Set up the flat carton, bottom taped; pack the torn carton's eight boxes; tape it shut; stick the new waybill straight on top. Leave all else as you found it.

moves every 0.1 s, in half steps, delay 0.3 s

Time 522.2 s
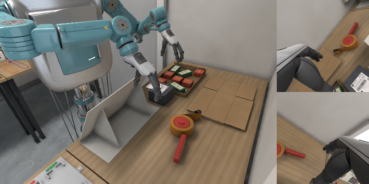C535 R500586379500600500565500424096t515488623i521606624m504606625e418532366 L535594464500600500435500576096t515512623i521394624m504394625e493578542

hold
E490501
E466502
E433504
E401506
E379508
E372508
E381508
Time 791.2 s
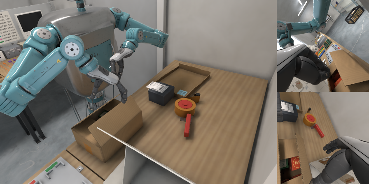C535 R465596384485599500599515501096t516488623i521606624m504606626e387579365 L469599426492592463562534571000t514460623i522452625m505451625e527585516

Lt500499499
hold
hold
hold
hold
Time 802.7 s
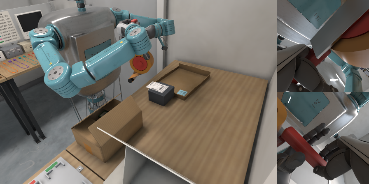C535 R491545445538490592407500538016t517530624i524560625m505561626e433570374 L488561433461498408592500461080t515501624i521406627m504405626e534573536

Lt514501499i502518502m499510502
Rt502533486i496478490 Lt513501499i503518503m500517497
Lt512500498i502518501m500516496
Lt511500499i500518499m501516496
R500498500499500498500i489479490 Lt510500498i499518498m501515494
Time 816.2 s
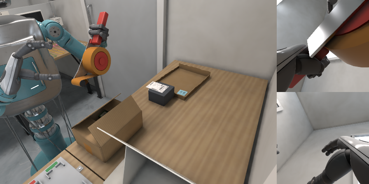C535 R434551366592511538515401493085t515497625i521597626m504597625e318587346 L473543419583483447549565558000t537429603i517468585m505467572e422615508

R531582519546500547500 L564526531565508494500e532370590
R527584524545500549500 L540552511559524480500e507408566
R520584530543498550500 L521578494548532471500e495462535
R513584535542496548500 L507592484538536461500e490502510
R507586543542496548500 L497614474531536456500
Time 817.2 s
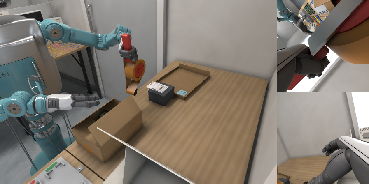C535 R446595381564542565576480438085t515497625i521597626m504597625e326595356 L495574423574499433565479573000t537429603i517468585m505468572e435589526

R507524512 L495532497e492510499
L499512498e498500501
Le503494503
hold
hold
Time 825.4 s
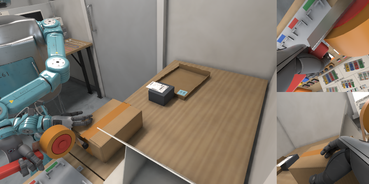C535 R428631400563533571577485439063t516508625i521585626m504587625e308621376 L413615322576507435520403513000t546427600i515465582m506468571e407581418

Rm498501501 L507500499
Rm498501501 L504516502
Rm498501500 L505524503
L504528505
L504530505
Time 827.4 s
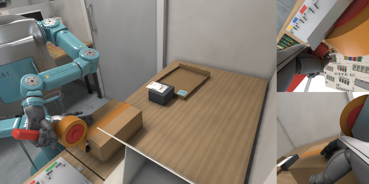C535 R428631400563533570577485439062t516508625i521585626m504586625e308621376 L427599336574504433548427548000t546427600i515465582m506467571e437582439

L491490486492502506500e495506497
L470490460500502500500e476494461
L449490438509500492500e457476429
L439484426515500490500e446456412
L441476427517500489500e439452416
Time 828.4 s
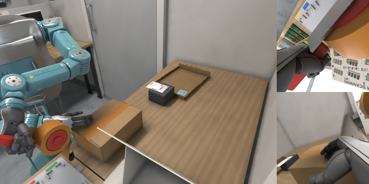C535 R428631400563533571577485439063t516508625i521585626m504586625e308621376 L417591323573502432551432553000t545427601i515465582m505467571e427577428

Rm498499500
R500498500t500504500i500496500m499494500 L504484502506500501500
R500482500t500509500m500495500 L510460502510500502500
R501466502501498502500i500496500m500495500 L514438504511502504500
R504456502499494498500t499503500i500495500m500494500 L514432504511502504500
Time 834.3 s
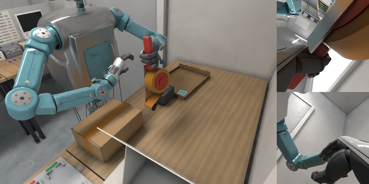C535 R477593449551529581531406514044t515517624i521576626m504576625e394587368 L512566403545473415588496548000t545427601i515465582m505466572e525592523

R434456437474492428500 L433496557504570494500e527422502
R448454439472492429500 L435502556511570491500e521420489
R469452448473492431500 L444502552517568488500e516416476
R489452459473492431500 L451504549522562484500e510420467
R512448473472494429500 L457504547524552481500
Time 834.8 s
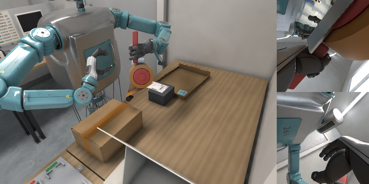C535 R457581434558515580475410535044t515517624i521576626m504576625e375572364 L493564416494466406600500494000t545428601i515465582m505466572e532577530

R532444484472498429500 L462506542523542482500
R550442496471498432500 L470504532520532485500
R562444504473498436500e579486491 L478502520514522487500
R564450516476500443500 L489500509508512492500
R559460527481500456500
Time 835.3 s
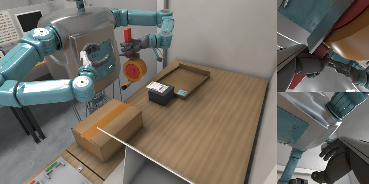C535 R458565424558497581425459552044t515517624i521576626m504576625e379568363 L477567431442488419582494443000t545428601i515465582m505466572e535559525

R548474536489500474500 L500498500
R535484535 L502496499499500498500
R516494523
hold
L498498501501500497500
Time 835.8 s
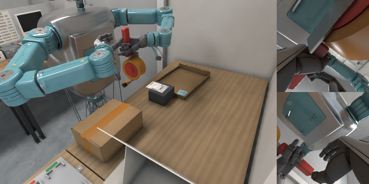C535 R472555431554488584416501554044t515517624i521576626m504576625e399566362 L474567433436493424577494436000t545428601i515465582m505466572e534556523

hold
R500500500 L500500500
hold
L499500498
L498500496
hold
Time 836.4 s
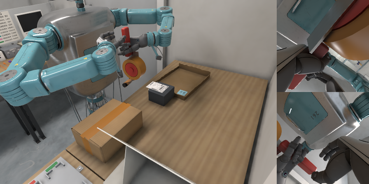C535 R474554433554489583416500555044t515517624i521576626m504576625e401566362 L474567433436493424577493436000t545428601i515465582m505466572e534555523

hold
hold
R509500516499502498500t500505500i500494499m500495500
R518498532
R525496544497500499500t500505500m500495500
R528496547497500499500t500504500i500498500m500499500
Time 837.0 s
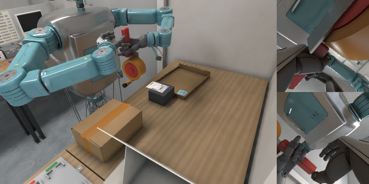C535 R474554433554489583416500555044t515517624i521576626m504576625e401566362 L474567433436493424577493436000t545428601i515465582m505466572e534556522

R525496539t501512498i500492499m500496499
R518496527t500501500i500499500m500499500 L498498501
R508498514i500502500
hold
Rm500501500
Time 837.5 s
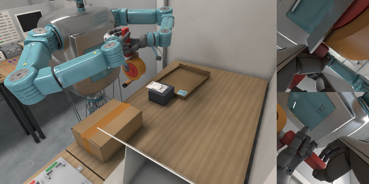C535 R480553443554489583417502555029t516525624i521568625m504571625e410566364 L474567433436493424577493436000t545428601i515465582m505466572e534556522

hold
R500500500t500502500i500499500m500497500
Rt500504500i500497500m500495500
Rt500504500m500495500
Rt500504500i500497500m500495500
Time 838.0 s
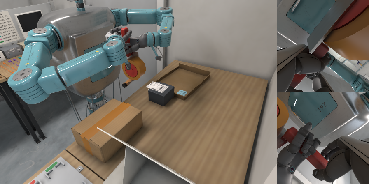C535 R481553444555489583417502555031t515524624i521570625m504570625e411566364 L474567433436493424577493436000t545428601i515465582m505466572e534556522

Rt500503500i500497500m500495500
Rt500503500i500497500m500499500 L500498500
Rt499501500i500497500
Rt499499500i500497500
Ri500496500
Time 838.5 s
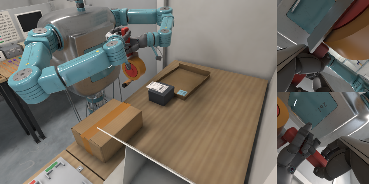C535 R481553444555489583417502555021t516529624i521566625m504564626e412566364 L474567433436493424577493436000t545428601i515465582m505466572e534556522

Rt501512497i500495498m500495498
Rt502524492i499487495m501491497
Rt504533486i499481492m501488495
Rt504530487
Rt503530487i499481492m500488495
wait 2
L500500500500500500500t499488489i499502497m500499499
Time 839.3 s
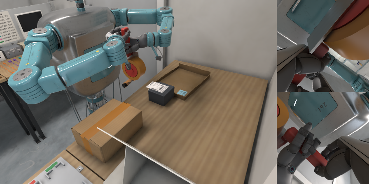C535 R481553444555489583417502555016t515532624i520563624m504563625e412566364 L474567433436493424577493436000t545428601i515465582m505466572e534556522

Lt500496496i500501499
Lt500501500i500499500m500499500
Li500499501m500499501
L500500500499500498500t501500500i500499501m500498501
Lt501500500i500499501
Lt496517511i504494518m500495517
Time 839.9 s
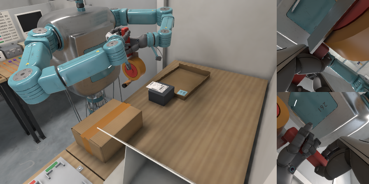C535 R481553444555489583417502555016t515532624i520563624m504563625e412566364 L474567433436493424577493436000t545430602i516465582m505466572e534556522

Lt487542520i508474536m500474541
Lt475556519i507448537m499446548
Lt482541511i500445520m499457531
Lt484524503i491452501m499476510
Lt491509500i490470494m500493502
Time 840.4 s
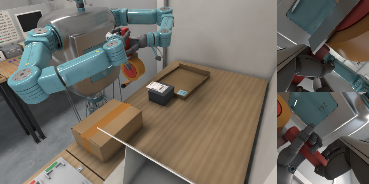C535 R481553444555489583417502555016t515532624i520563624m504563625e411566364 L474567433436493424577493436000t539456618i523449612m505454604e534556522

Lt493505500i492483495
L500500500i494496498m500497501
Li497504501m500498500
Lt499501500i499509503
Li501512504
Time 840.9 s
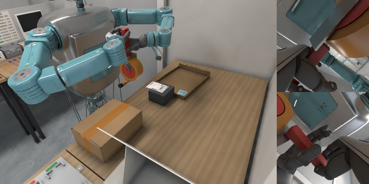C535 R481553444555489583417502555016t516532624i520563624m504563625e411566364 L474567433436493424577492436073t517490625i514387620m504416625e534556522

Li502515504
Li503515503
Li502514502
Li502510501
Rt501530487i501481493 Li502507500
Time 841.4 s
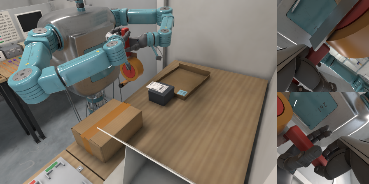C535 R481553444555489583417502555016t516532624i520563624m504563625e411566364 L474567433436493424577492436068t516491625i516402624m504415625e534556522

Li502504500
Li502502500
Li502500500
Li503499500
Li502498500
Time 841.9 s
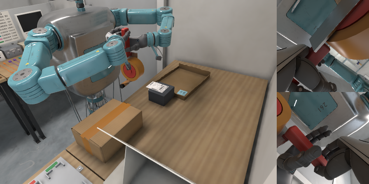C535 R481553444555489583417502555016t516532624i523563625m504563625e411566364 L474567433436493424577492436061t516491625i519415625m504415625e534556522

Li502497500
Li501497500
hold
Li500498500
Li499499500
Li499499500
hold
Li499500500
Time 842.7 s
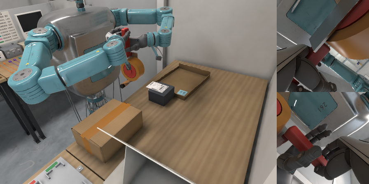C535 R481553444555489583417502555016t516532624i523563625m504563625e411566364 L474567433436493424577492436063t516491625i523412625m504415625e534556522

L502500504
L514502518
L531504537
L548504558i500501500
R502498499 L562506574i500502500e505496572
L572508587i500503500e501494584
R502498499499502498500e499492498 L574508592e495498585
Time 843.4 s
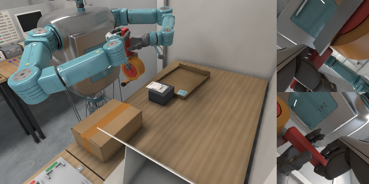C535 R481553444555489583417502555016t517532624i523563625m504563625e411566364 L479568438436493424577492436063t516491625i521411625m504415625e535556526

R512500497499508498500 L567510587i500502500e492502577
R525500492501516497500 L555508572e491500556
R540502483501526497500 L542506552
R553500477501536497500 L528504536
R570504470503546497500 L514504518
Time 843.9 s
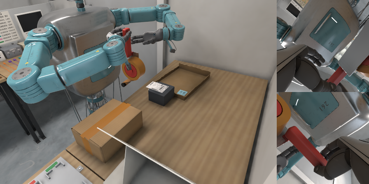C535 R483553444558489581419502558016t517532624i523563625m504562625e411566364 L496570460436493423577492437062t516491625i521414625m504415625e535555547

R582510467503554497500
R594520465502562499500 L500500500
R600528464500566500500
R602538463500568500500
R602546463499568498500
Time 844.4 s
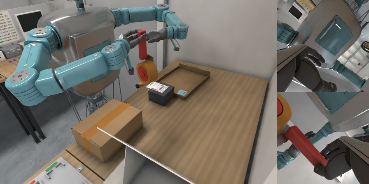C535 R502555436584486553447502585016t517532624i523563625m504563625e409567364 L502571467436493424577492436062t516491625i521415625m504415625e533556553

R603554465499568498500
R603558465500568500500
R601562466500566500500t499530487m501488494
R600568469498562501500
R599568467500562504500
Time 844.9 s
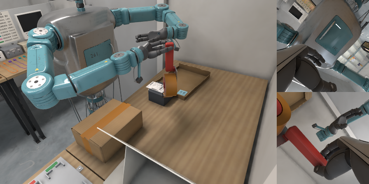C535 R529567424599485495505502600016t517532624i523563625m504563625e416574367 L502571467436493424577492436062t516491625i521415625m504415625e533556553

R595560464507562510500
R586544457515558520500
R575530446522554526500
R561520435527554528500
R547518426531554528500 L500500500
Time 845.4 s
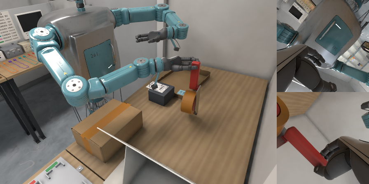C535 R555584411582492443557501582016t517532624i523563625m505562625e435588384 L502571467436493424577492436062t516491625i521415625m504415625e533556553

R530518418534552525500
R513526412537552521500e546456548
R494534409539552516500e536450535
R477538410540554513500e526448526
R458544411541554509500e518454512
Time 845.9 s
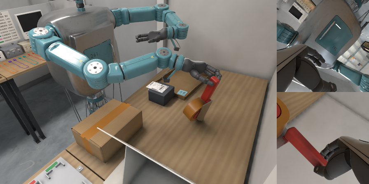C535 R566592391544527414589501546016t517532624i523563625m505562624e453580400 L502571467436493424577492436062t516491625i521415625m504415625e533556553

R445548417540552507500m500489496e508464499
R428554428540552502500e488494477
R416560440540550496500
R412572452541544494500
R417580457541540494500
